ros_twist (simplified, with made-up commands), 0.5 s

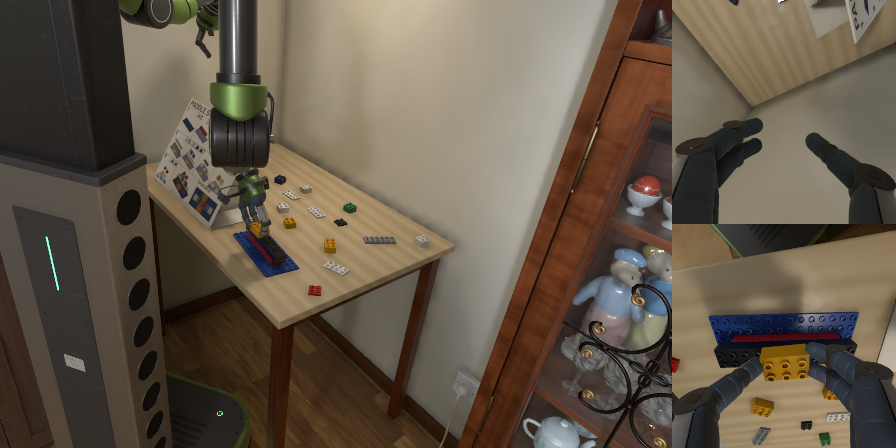R 272 -188 89, 17 -10 -98, 60 80 2, 41, tips 0 -28 144, 12 30 146, -12 30 146. L 782 205 403, 37 1 -93, -35 93 -13, 44, tips 0 31 145, 12 -30 147, -12 -30 147. Base. Camera -706 -623 698, 85 20 -48, 28 -95 11

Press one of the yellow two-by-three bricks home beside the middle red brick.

right_twist: {linear: {x: -0.012, y: 0.007, z: -0.006}, angular: {x: -0.01, y: 0.00, z: -0.05}}
right_gripper: {position: 0.027}
right_thumb: {thumb_x: 0.000, thumb_y: 0.000, thumb_z: 0.000}
right_index: {index_x: 0.000, index_y: 0.000, index_z: 0.000}
right_middle: {middle_x: 0.000, middle_y: 0.000, middle_z: 0.000}
left_twist: {linear: {x: 0.001, y: 0.000, z: 0.000}, angular: {x: 0.00, y: 0.00, z: 0.00}}
left_gripper: {position: 0.044}
left_thumb: {thumb_x: 0.000, thumb_y: 0.000, thumb_z: 0.000}
left_index: {index_x: 0.000, index_y: 0.000, index_z: 0.000}
left_middle: {middle_x: 0.000, middle_y: 0.000, middle_z: 0.000}
cmd_vel: {linear: {x: 0.000, y: 0.000}, angular: {z: 0.000}}
